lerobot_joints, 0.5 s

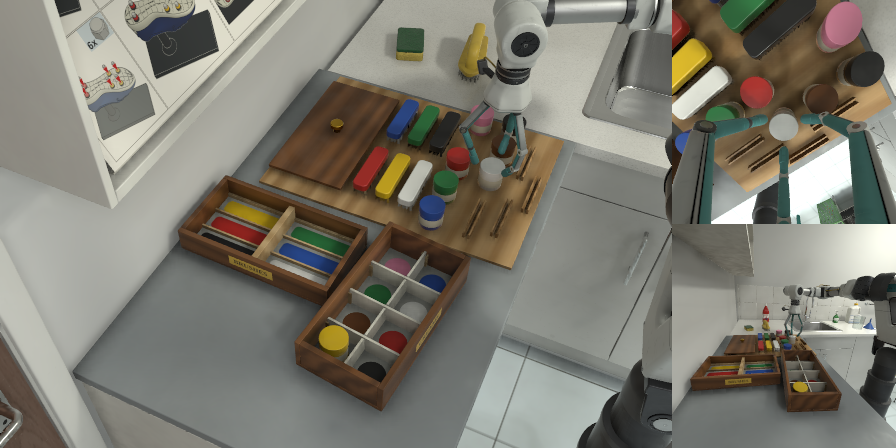R joints 110 99 -111 118 -94 89 5, 320 -442 73, 0 0 -100, -97 -25 0, 58, tips 0 -35 199, 31 18 200, -31 18 199. Torso joints 415. Base. Camera 301 682 1087, 20 -64 -74, -96 -29 0
{"j1.pos": 109.9, "j2.pos": 99.5, "j3.pos": -111.2, "j4.pos": 118.5, "j5.pos": -94.1, "j6.pos": 89.5, "j7.pos": 5.0, "grip.pos": 33, "thumb_x.pos": 0.0, "thumb_y.pos": -35.2, "thumb_z.pos": 199.0, "index_x.pos": 30.6, "index_y.pos": 17.9, "index_z.pos": 199.5, "middle_x.pos": -30.7, "middle_y.pos": 17.5, "middle_z.pos": 199.4, "t1.pos": 415.0, "forward.pos": 0.0, "left.pos": 0.0, "turn_left.pos": 0.0}

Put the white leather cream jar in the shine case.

{"j1.pos": 108.3, "j2.pos": 99.3, "j3.pos": -112.4, "j4.pos": 118.3, "j5.pos": -95.2, "j6.pos": 86.9, "j7.pos": 5.1, "grip.pos": 33, "thumb_x.pos": 0.0, "thumb_y.pos": -34.3, "thumb_z.pos": 199.0, "index_x.pos": 29.7, "index_y.pos": 17.0, "index_z.pos": 199.6, "middle_x.pos": -29.8, "middle_y.pos": 17.1, "middle_z.pos": 199.4, "t1.pos": 415.0, "forward.pos": 0.2, "left.pos": -0.3, "turn_left.pos": 0.0}
